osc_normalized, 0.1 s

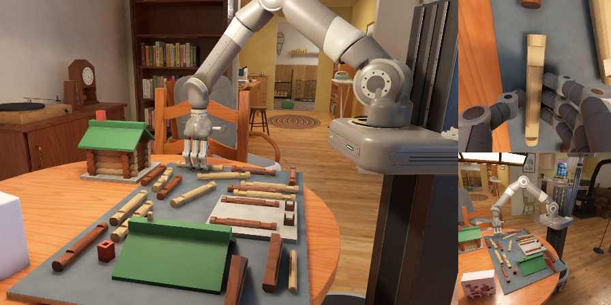R 538 -342 36, 0 0 -100, 31 95 0, 20, tips 0 -24 176, 30 19 178, 0 19 178, -30 20 179. Base. Camera 497 832 404, -5 -96 -27, -100 5 2

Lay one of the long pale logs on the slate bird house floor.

[0.000, 0.000, 0.002, 0.000, 0.000, 0.000, 0.94, 0.000, 0.032, -0.011, 0.000, -0.017, -0.002, 0.000, -0.016, -0.002, 0.000, -0.016, -0.002, 0.000, 0.000, 0.000]
